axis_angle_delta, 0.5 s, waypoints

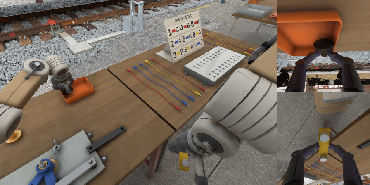R 261 -138 121, 21 -4 -98, 17 99 0, 20, tips 0 -18 145, 0 18 146. L 637 407 50, 42 35 -84, -65 76 0, 13, tips 0 15 146, 0 -14 147. Base. Head 0 45. Camera 102 1 541, 71 0 -71, 0 -100 0

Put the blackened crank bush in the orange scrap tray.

right position: 0.0 0.0 0.1; gripper: 0.5; thumb: 0.0 2.1 -1.0; index: 0.0 -3.2 -1.6
left position: -2.6 -2.5 -0.4; rotation: -0.24 0.94 0.23 0.2; gripper: 1.3; thumb: 0.0 0.0 -0.1; index: 0.0 0.0 0.0
base: 0.0 0.0 0.0
